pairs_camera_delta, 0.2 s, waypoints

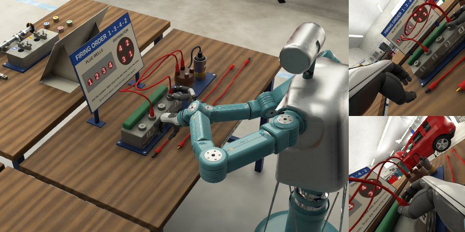R -9 -103 2398, -94 -13 32, 33 -58 74, 21, tips 15 29 124, 24 65 126, 8 65 125. L -35 74 2129, -22 74 64, 85 47 -25, 27, tips 15 -26 124, 24 -68 125, 7 -68 125. Base. Camera 2339, -1 -78 -63

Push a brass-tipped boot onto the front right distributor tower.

R: position x=+17 y=+1 z=-7 rotation rx=+0.0 ry=+0.3 rz=-0.4 grip=+8 thumb thumb_x=+0 thumb_y=-4 thumb_z=-1 index index_x=+0 index_y=+3 index_z=+0 middle middle_x=-1 middle_y=+3 middle_z=+0 | L: position x=-2 y=+1 z=+6 grip=-1 thumb thumb_x=+1 thumb_y=+0 thumb_z=+0 index index_x=+1 index_y=+0 index_z=+0
